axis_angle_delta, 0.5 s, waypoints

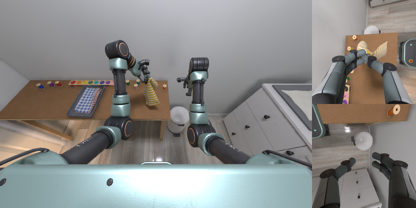R 590 -208 181, 21 -5 -98, 98 0 21, 39, tips 0 -29 145, 12 27 146, -12 27 146. L 606 53 279, 29 -44 -85, -95 0 -32, 0, tips 0 4 142, 12 -4 144, -12 -5 145. Base. Head 0 56. Camera 126 0 710, 56 0 -83, 0 -100 0

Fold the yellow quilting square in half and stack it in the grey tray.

right position: 0.0 0.0 0.0; gripper: 3.9; thumb: 0.0 0.0 0.0; index: 0.0 0.0 0.0; middle: 0.0 0.0 0.0
left thumb: 0.0 -1.6 -1.0; index: 0.0 1.2 -0.6; middle: 0.0 1.4 -0.7
base: 0.0 0.0 0.0
